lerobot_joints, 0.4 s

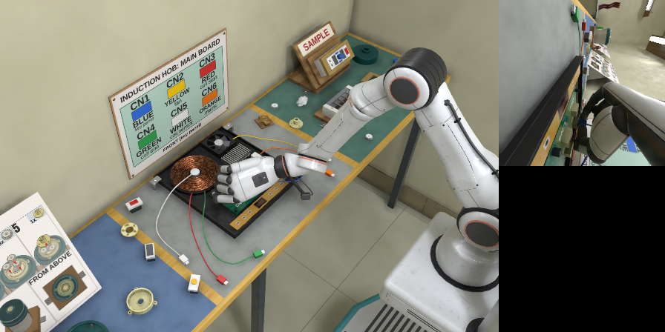R joints -4 37 118 -33 -61 -28, 716 184 38, 85 6 -53, 0 99 12, 1, tips 22 52 153, 26 83 157, 9 64 89, -14 61 80, -31 59 73. Torso joints 469. Base. Camera 10 858 1153, 45 -52 -73, -75 -66 0
{"j1.pos": -4.2, "j2.pos": 37.3, "j3.pos": 118.3, "j4.pos": -32.8, "j5.pos": -60.8, "j6.pos": -27.9, "grip.pos": 1, "thumb_x.pos": 22.0, "thumb_y.pos": 51.5, "thumb_z.pos": 153.3, "index_x.pos": 26.2, "index_y.pos": 82.9, "index_z.pos": 156.8, "middle_x.pos": 9.2, "middle_y.pos": 64.1, "middle_z.pos": 88.9, "ring_x.pos": -14.1, "ring_y.pos": 60.7, "ring_z.pos": 79.6, "little_x.pos": -30.9, "little_y.pos": 59.0, "little_z.pos": 72.6, "t1.pos": 469.4, "forward.pos": 0.0, "left.pos": 0.0, "turn_left.pos": 0.0}

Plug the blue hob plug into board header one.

{"j1.pos": -3.3, "j2.pos": 37.1, "j3.pos": 118.2, "j4.pos": -36.0, "j5.pos": -61.7, "j6.pos": -26.4, "grip.pos": 5, "thumb_x.pos": 24.8, "thumb_y.pos": 45.5, "thumb_z.pos": 154.4, "index_x.pos": 24.9, "index_y.pos": 87.8, "index_z.pos": 156.6, "middle_x.pos": 9.2, "middle_y.pos": 62.2, "middle_z.pos": 104.4, "ring_x.pos": -14.0, "ring_y.pos": 57.1, "ring_z.pos": 92.9, "little_x.pos": -29.4, "little_y.pos": 56.0, "little_z.pos": 79.7, "t1.pos": 469.1, "forward.pos": 0.0, "left.pos": 0.0, "turn_left.pos": 0.0}
